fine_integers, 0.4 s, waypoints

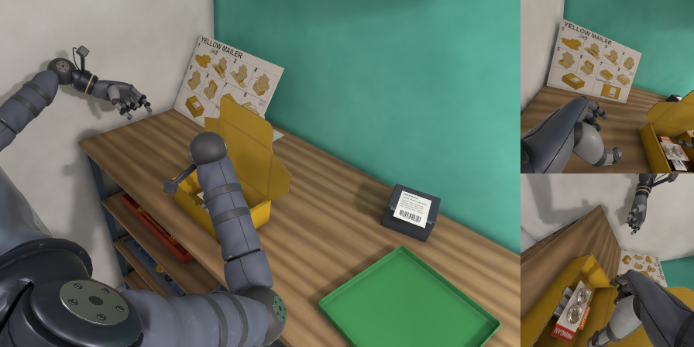R 525 96 939, 48 -5 -88, 16 99 3, 70, tips 15 -11 123, 15 104 124, 6 44 74, -10 40 66, -21 39 59. L 529 432 988, 9 -83 -55, -98 -17 10, 38, tips 15 -11 124, 15 -83 126, 6 -44 74, -10 -40 66, -21 -39 60. Base. Camera 62 -438 1501, 61 51 -61, 67 -74 6
52529,9597,93893,2275,26287,-111,6951,1493,-1081,12311,1526,10351,12447,645,4389,7392,-974,4040,6628,-2148,3927,5931,52930,43167,98770,17912,-14283,8678,3767,1513,-1080,12441,1519,-8341,12589,622,-4354,7405,-1023,-4034,6639,-2102,-3893,6008,0,0,0

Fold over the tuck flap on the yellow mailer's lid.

50677,8208,97487,8356,26175,553,6968,1505,-1171,12269,1529,10317,12478,646,4402,7368,-975,4039,6632,-2116,3912,5884,52923,43136,98792,17915,-14285,8676,3786,1510,-1091,12442,1516,-8322,12588,623,-4350,7397,-1067,-3981,6594,-2059,-3890,6019,3,-2,5
